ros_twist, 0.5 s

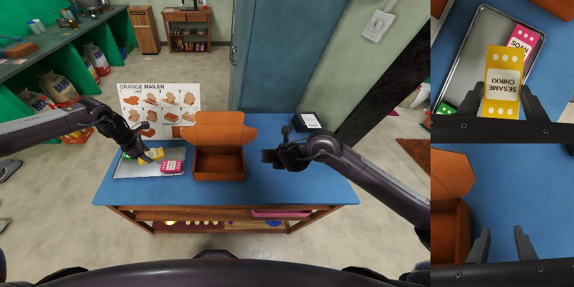R 509 -227 950, 60 -3 -80, -3 -100 2, 35. L 540 298 910, 11 -25 -96, -92 -40 -1, 54. Base. Head 0 50. Camera 133 1 1479, 64 0 -77, 0 -100 0

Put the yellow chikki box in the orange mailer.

right_twist: {linear: {x: 0.000, y: 0.000, z: 0.000}, angular: {x: 0.00, y: 0.00, z: 0.00}}
right_gripper: {position: 0.035}
left_twist: {linear: {x: -0.004, y: -0.137, z: 0.005}, angular: {x: 0.00, y: 0.00, z: 0.73}}
left_gripper: {position: 0.052}
cmd_vel: {linear: {x: 0.000, y: 0.000}, angular: {z: 0.000}}
head: {pan: 0.00, tilt: 0.00}
